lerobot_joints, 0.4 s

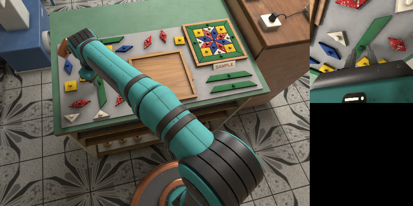R joints -27 6 105 0 69 -23, 630 288 50, 0 0 -100, -77 64 0, 31. Base. Camera 147 191 815, 39 -14 -91, -22 -97 5
{"j1.pos": -26.9, "j2.pos": 5.9, "j3.pos": 104.7, "j4.pos": -0.3, "j5.pos": 69.3, "j6.pos": -22.9, "grip.pos": 28, "forward.pos": 0.0, "left.pos": 0.0, "turn_left.pos": 0.0}

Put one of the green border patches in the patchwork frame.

{"j1.pos": -26.8, "j2.pos": 6.3, "j3.pos": 106.0, "j4.pos": -0.3, "j5.pos": 67.6, "j6.pos": -23.0, "grip.pos": 28, "forward.pos": 0.1, "left.pos": 0.2, "turn_left.pos": 0.0}
